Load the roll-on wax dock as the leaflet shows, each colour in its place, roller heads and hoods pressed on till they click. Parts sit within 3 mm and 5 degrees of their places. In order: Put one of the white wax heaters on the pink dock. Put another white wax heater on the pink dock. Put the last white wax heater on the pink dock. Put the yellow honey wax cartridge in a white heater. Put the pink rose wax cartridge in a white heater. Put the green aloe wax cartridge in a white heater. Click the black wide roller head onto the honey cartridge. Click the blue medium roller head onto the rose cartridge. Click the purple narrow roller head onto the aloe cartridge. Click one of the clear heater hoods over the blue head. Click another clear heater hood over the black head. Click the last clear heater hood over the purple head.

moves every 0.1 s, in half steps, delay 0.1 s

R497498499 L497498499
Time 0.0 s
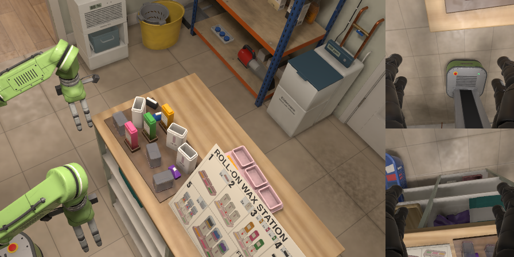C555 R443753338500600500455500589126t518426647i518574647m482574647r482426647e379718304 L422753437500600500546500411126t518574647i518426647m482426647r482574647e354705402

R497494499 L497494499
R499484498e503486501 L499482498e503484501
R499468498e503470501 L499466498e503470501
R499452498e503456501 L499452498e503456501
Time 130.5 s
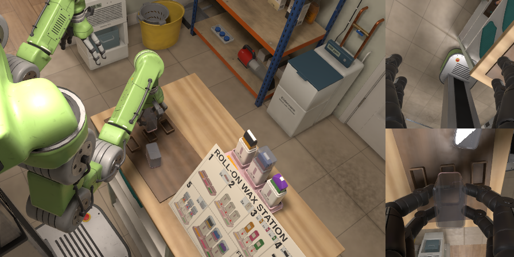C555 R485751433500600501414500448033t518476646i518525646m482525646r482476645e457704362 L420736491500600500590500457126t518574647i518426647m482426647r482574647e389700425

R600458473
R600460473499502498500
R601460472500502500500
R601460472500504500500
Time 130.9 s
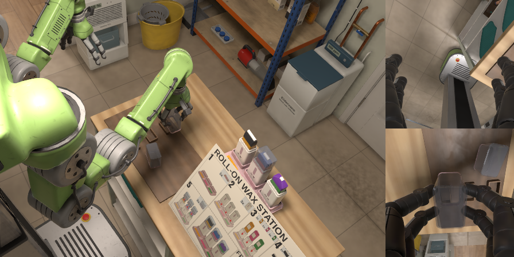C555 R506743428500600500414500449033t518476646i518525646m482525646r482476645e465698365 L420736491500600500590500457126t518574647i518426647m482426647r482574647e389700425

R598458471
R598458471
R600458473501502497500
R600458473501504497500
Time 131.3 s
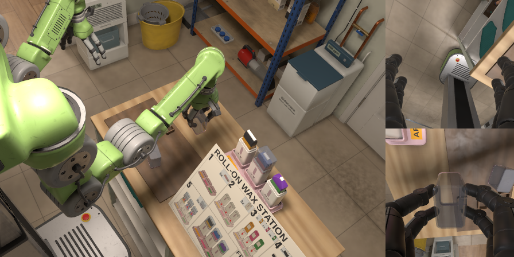C555 R527735422499600500413499451033t518476646i518525646m482525646r482476645e476691368 L420736491500600500590500457126t518574647i518426647m482426647r482574647e389700425

R600460473
R600460473
R600460473501502497500
R597466472
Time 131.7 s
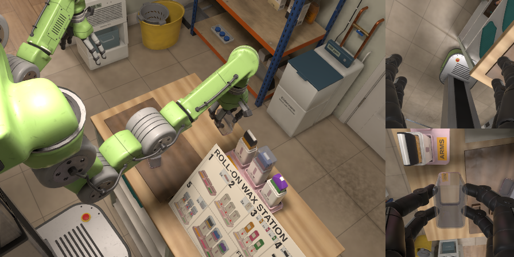C555 R548727417499600500412499452033t518476646i518525646m482525646r482476645e490682370 L420736491500600500590500457126t518574647i518426647m482426647r482574647e389700425

R589478475501502497500
R571494480
R544510488501502497500
R520516494
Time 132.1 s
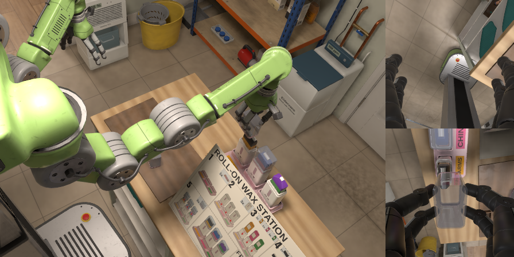C555 R567722413499600500412499453033t518476646i518525646m482525646r482476645e503674372 L420736490500600500590500457126t518574647i518426647m482426647r482574647e389700424

R503512498
R497502499
hold
hold
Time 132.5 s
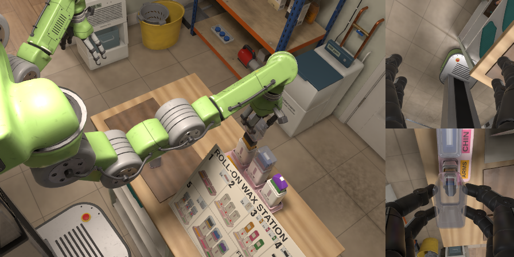C555 R570725412500600500411500454033t518476646i518525646m482525646r482476645e504675372 L420736490500600500590500457126t518574647i518426647m482426647r482574647e389700424

Ri500455474r500544476
R497500499
R498508497
R498518497499498503500
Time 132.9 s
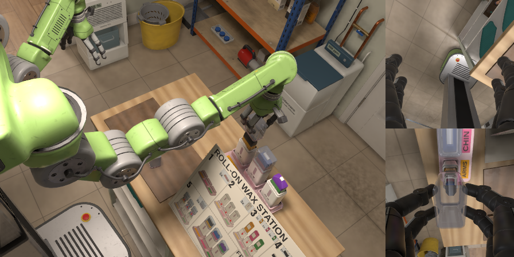C555 R570725412500600500411500454033t518476646i518525646m482525646r482476646e504675372 L420736490500600500590500457126t518574647i518426647m482426647r482574647e389700425

R498526497
R497530499
R496540498
R496552498
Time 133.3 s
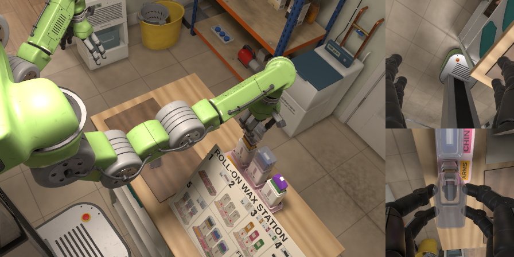C555 R569731412499600500412499453033t518476646i518525646m482525646r482476646e505677372 L420736490500600500590500457126t518574647i518426647m482426647r482574647e389700424

R499558498
R499560498
R499550498
R496540498
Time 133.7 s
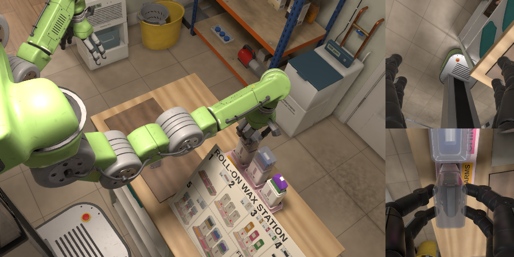C555 R570742412499600500412499453033t518477646i518525646m482525645r482476645e505683372 L420736490500600500590500457126t518574647i518426647m482426647r482574647e389700424

R493536497
R496534498
R499522498
R499506498
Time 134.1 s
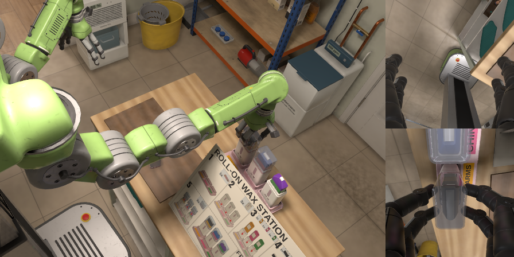C555 R569743412500600500412501453033t519476645i518525645m482524645r482476645e505684372 L419736490501600500590500457126t518574647i518426647m482426647r482574647e389700425

R499502498
hold
Ri500456476m500456476r500545475
hold
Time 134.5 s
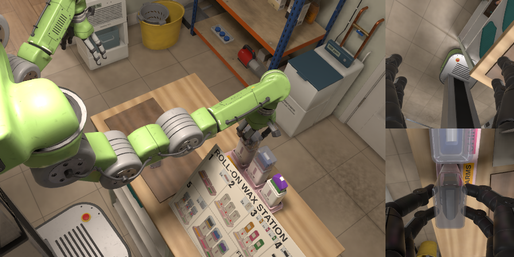C555 R570743412499600500412499453033t519476645i518525645m482524645r482476645e505684372 L420736491500600500590500457126t518574647i518426647m482426647r482574647e389700425

hold
hold
R499500498500500500500
hold
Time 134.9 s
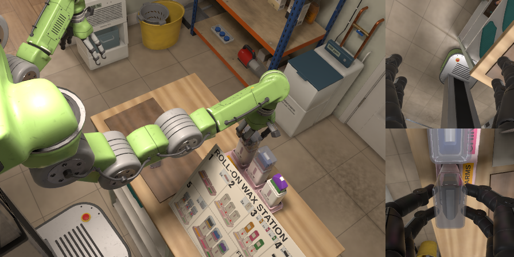C555 R570743412499600500412499453033t519476645i518525645m482525645r482476645e504684372 L420736490500600500590500457126t518574647i518426647m482426647r482574647e389700425

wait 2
Rt500530485i500457477m500457477r500543476
Rt500515495i500477492m500477492r500523492
Rt500499500i500499500m500499500r500501500
R499500498i500501500m500501500r500499500
Rt500499500i500501500m500501500r500499500
Rt500499500i500501500m500501500r500499500
Rt500497500i500502500m500502500r500498500
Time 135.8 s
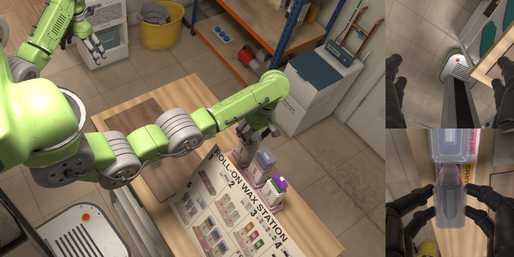C555 R570743412499600500412499453038t519474646i518528646m482527646r482473646e504684372 L420736490500600500590500457126t518574647i518426647m482426647r482574647e389700425

Rt500494500i500504500m500504500r500494500
Ri500505501m500505501
Rt500497501i500503501m500503501
Rr500499501
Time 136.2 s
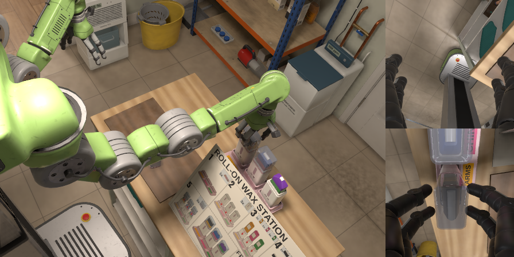C555 R570743412499600500412499453048t519468646i518532646m482532646r482468646e504684372 L420736490500600500590500457126t518574647i518426647m482426647r482574647e389700425

R496488498
R496474498
R494458499
R494446499
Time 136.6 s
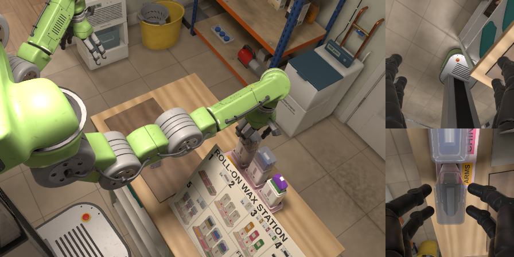C555 R570740412499600500411499453049t519468647i518533647m482532647r482468647e504683371 L420736490500600500590500457126t518574647i518426647m482426647r482574647e389700425

R477446498t500499500i500501500m500501500r500499500
R450454497498502501500
R420472495498504501500
R397486493500506500500t500499500
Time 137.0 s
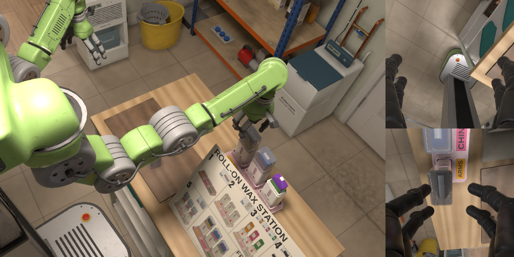C555 R563730412500600500411500454050t519467647i518533647m482533647r482467647e501681371 L420736490500600500590500457126t518574647i518426647m482426647r482574647e389700425

R385500492
R382506491499506503500
R383510493498506504500
R384512495498506504500
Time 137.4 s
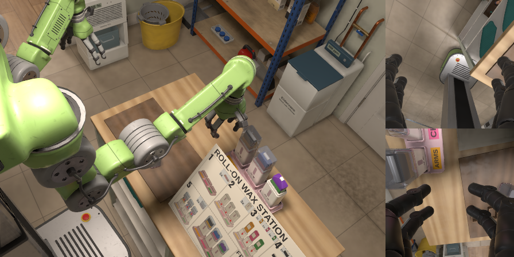C555 R540729410501600501409501458051t519467647i518533647m482533647r482467647e484688365 L420736490500600500590500457126t518574647i518426647m482426647r482574647e389699425

R386514494499506503500
R385512492499506503500
R385514492499506503500
R385518492499506503500
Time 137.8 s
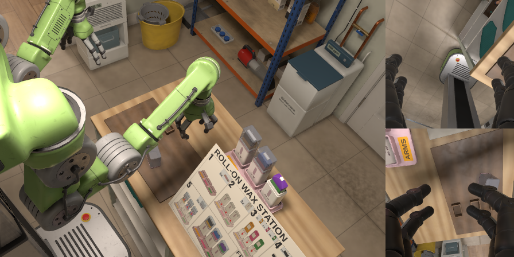C555 R517732409501600501408501462051t519467647i518533647m482533647r482467647e468693357 L420736491500600500590500457126t518574647i518426647m482426647r482574647e389699425

R390530493
R400540494499504503500
R419554493499504503500
R437566496499504503500
